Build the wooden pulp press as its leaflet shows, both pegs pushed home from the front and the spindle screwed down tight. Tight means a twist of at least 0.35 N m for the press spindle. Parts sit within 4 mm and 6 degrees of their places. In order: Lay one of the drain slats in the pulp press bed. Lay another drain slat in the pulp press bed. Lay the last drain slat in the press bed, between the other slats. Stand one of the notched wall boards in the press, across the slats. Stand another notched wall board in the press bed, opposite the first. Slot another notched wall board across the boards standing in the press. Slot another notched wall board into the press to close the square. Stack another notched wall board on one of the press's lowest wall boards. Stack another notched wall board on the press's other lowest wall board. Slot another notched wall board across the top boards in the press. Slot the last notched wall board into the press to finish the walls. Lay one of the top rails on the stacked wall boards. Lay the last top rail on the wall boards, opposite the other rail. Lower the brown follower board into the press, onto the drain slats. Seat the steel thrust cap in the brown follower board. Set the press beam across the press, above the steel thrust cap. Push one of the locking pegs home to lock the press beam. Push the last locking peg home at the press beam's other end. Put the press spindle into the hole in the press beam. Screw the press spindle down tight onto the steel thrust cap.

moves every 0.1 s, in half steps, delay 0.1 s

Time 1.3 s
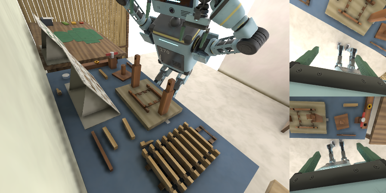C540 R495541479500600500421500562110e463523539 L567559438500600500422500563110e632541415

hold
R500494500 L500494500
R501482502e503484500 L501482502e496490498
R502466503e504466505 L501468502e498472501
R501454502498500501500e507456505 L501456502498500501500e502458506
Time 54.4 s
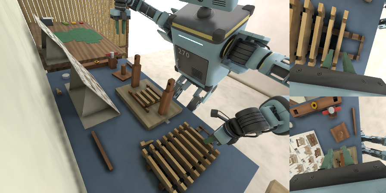C540 R465569478500600499580501560028e482535553 L584630335481595524580500560028e668556336

R474530535
R488520516
hold
hold
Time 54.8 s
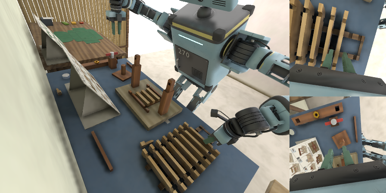C540 R459573485500600499580500560028e484538557 L584630335481595524580500560028e668555336

hold
hold
L498514503
L495526506
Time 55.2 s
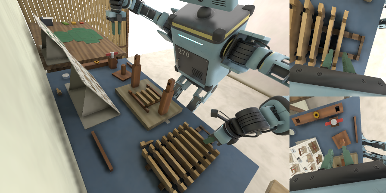C540 R460573485500600500580501560028e484538556 L584630335481595524580501560028e667556336

R498502499 L496526505
L499522502
R500500500 L500514500
hold
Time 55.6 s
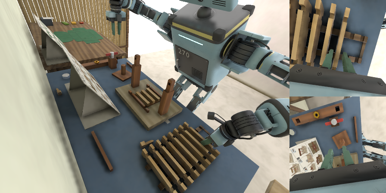C540 R459573485500600500580501560028e484538556 L584636336481595525580500560028e666556335

hold
hold
L500498500500500500472
hold
hold
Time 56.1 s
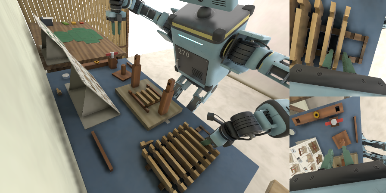C540 R459573485500600500580501560028e484538556 L584636336481595524580500560018e666556335

hold
hold
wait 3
L497466500500498500500
L496428502500494500500
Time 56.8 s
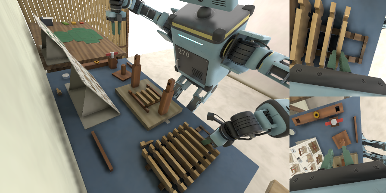C540 R459573485500600500580500560028e484538556 L584635336481595524580500560011e666556336

L490408510500486500500
L484402518500476500500
L475402526500472500500
L469404534503474500500
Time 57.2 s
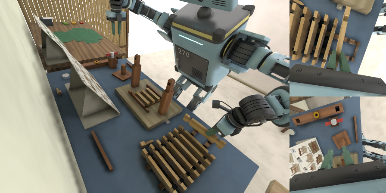C540 R459573485500600500580501560028e484538556 L581614339478595521571501571011e670554337

L466406539502474501500
Re501500498 L466406539500472500500e475472486
L466406539500472500500e468466486
L464406538502474501500e461460486
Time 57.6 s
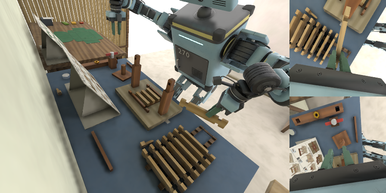C540 R459573485500600500580501560028e483538556 L574593347474595516555501584011e664548335

L464408541502472501500e455460484
L462412544500472500500
L454432555500474500500
L442448567502472501500
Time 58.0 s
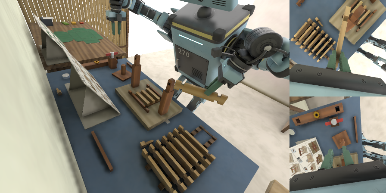C540 R459573485500600500580501560028e483538556 L566573357471595511536500593011e652538331

L436472575502472501500e408452489
L432490581502472501500
L433498582500474503500
L432498584500474503500
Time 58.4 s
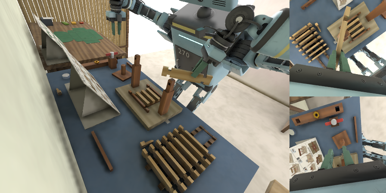C540 R459573485500600500580500560028e483538556 L552568374470595504515500599011e630527330

L433498582502472501500e388442529
L433500582502472501500
L433506582502472501500
L437518580502472501500
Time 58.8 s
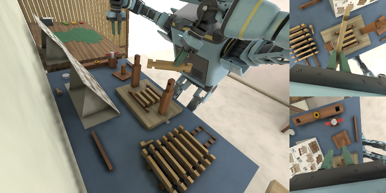C540 R459573485500600500580501560028e483538556 L537569393469595498494500600011e604515338

L443540572502474501500e400478557
L450562563500474503500e408490556
L456578555500472503500e412506554
L461586548502472501500e415518554
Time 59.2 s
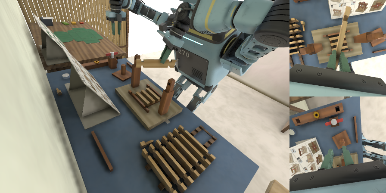C540 R459573485500600500580501560028e483538556 L526579408470595491473500596011e583513351

L464588545500472500500
L464588545500472500500
L466592542502472501500
L468594539502474501500e435548556
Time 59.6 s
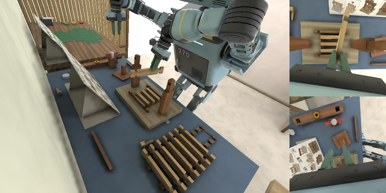C540 R459573485500600500580500560028e483538556 L517599418473595485453500588011e565521364

L477594528500478500500
L485588516499482502500
L492570507499488502500
L499546502500496500500
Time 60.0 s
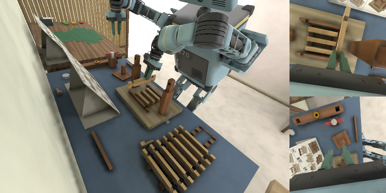C540 R459573485500600500580501560028e483538556 L513619424475595481440500580011e555532372

L500522500
hold
L500500500
hold
hold
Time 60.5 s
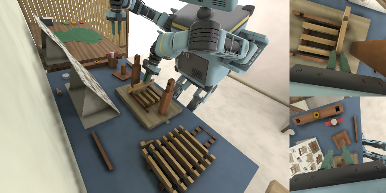C540 R459573485500600500580501560028e483538556 L513623424475595481439500580011e554534373

L501504498
L501508496501502498500
L501512496
L501512498
L500510500e498502503
